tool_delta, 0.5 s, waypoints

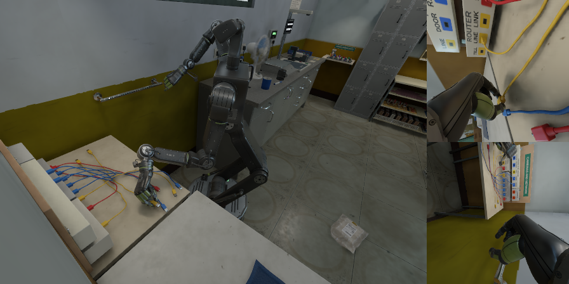R -274 516 1277, -66 73 16, -22 1 -98, 13, tips 15 27 125, 15 67 125, 6 44 74, -10 40 66, -22 39 59. L -198 731 518, 59 74 -32, 47 1 88, 2, tips 15 -34 124, 16 -58 125, 7 -44 72, -10 -40 63, -21 -40 57. Base. Camera 763, 5 59 80, 100 -9 0

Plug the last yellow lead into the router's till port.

R500500500500500500499t500500500i500500500m500500500r500500500l500500500 L474500471529500530498t502484495i503515495m500500495r500500495l500499496 B500500500
